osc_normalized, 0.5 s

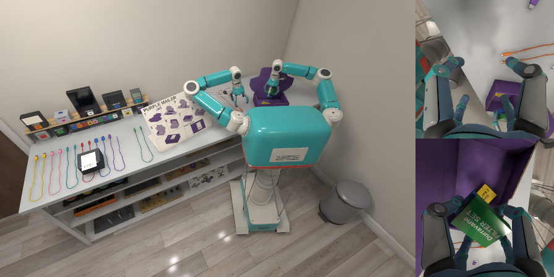R 484 -59 132, 0 0 -100, -86 51 0, 85, tips 0 -54 123, 29 0 122, 0 44 123, -25 0 122. L 349 197 168, 3 -24 -97, 57 80 -18, 94, tips 0 54 123, 53 0 123, 0 -54 123, -54 0 123. Base. Camera -756 461 973, 68 -3 -73, -4 -100 0

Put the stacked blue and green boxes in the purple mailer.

[0.086, 0.170, -0.481, -0.005, 0.004, -0.015, -0.11, 0.000, 0.000, 0.000, 0.000, 0.000, 0.000, 0.000, 0.000, 0.000, 0.000, 0.000, 0.000, -0.001, -0.005, 0.001, 0.000, 0.000, 0.000, -0.50, 0.000, 0.000, 0.000, 0.000, 0.000, 0.000, 0.000, 0.000, 0.000, 0.000, 0.000, 0.000, 0.000, 0.000, 0.000]
